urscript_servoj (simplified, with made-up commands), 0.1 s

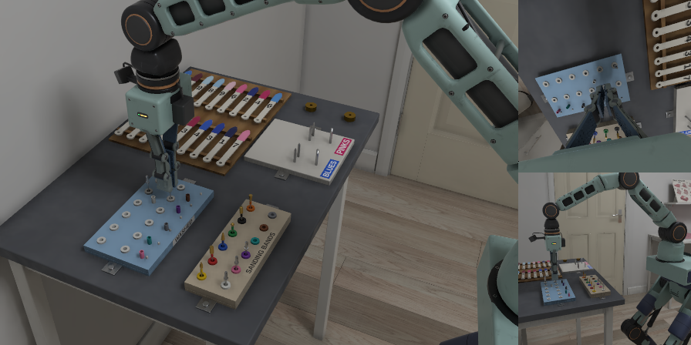R joints 9 43 -3 75 2 62 -4, 614 -118 60, 0 0 -100, -16 -99 0, 3. Torso joints 236. Base. Camera 272 603 686, 19 -77 -61, -96 -26 2
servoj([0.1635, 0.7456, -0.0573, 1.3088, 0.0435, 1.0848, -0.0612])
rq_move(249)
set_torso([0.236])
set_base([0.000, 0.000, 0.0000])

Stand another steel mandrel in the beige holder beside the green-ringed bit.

servoj([0.1633, 0.7392, -0.0576, 1.3049, 0.0431, 1.0946, -0.0609])
rq_move(255)
